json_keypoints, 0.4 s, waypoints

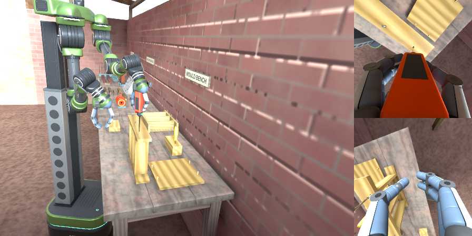R 347 -503 341, 6 -11 -99, -98 -19 -4, 16, tips 0 -17 146, 12 16 147, -12 16 147. L 503 -395 412, 0 2 -100, 79 -61 -1, 35, tips 0 27 145, 12 -26 146, -12 -25 146. Base. Camera 720 -1508 745, -2 95 -31, 100 5 8
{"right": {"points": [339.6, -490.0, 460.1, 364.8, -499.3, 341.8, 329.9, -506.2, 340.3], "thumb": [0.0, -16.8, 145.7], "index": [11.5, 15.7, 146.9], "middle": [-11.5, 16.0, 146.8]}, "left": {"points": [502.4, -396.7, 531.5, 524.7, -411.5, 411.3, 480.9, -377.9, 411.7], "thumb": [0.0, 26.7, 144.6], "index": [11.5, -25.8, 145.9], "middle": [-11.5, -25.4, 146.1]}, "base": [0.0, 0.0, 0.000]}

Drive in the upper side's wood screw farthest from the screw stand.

{"right": {"points": [341.3, -491.3, 460.0, 365.3, -500.4, 341.4, 330.9, -507.5, 340.2], "thumb": [0.0, -17.1, 145.8], "index": [11.5, 15.1, 146.9], "middle": [-11.5, 16.4, 146.9]}, "left": {"points": [502.1, -396.8, 518.7, 518.2, -407.4, 398.5, 486.0, -382.5, 398.9], "thumb": [0.0, -6.9, 129.8], "index": [11.5, 1.5, 135.5], "middle": [-11.5, 1.8, 135.6]}, "base": [0.1, 0.0, 0.000]}
